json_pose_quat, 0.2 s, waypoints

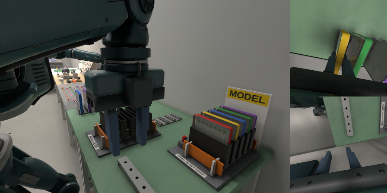R 251 -427 213, 0 0 -100, 100 1 0, 40. L 467 312 113, 0 0 -100, -100 0 0, 16. Base. Camera 154 -623 358, 53 80 -28, 84 -55 1
{"right": {"position": [0.251, -0.427, 0.213], "rotation": [0.003, 0.705, 0.709, 0.000], "gripper": 0.040}, "left": {"position": [0.467, 0.312, 0.113], "rotation": [0.001, 0.707, -0.707, 0.001], "gripper": 0.016}, "base": [0.000, 0.000, 0.000]}

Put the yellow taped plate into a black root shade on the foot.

{"right": {"position": [0.251, -0.427, 0.214], "rotation": [0.000, 0.702, 0.712, -0.001]}, "left": {"position": [0.467, 0.311, 0.150], "rotation": [0.001, 0.708, -0.706, 0.002], "gripper": 0.000}, "base": [0.001, 0.000, 0.000]}
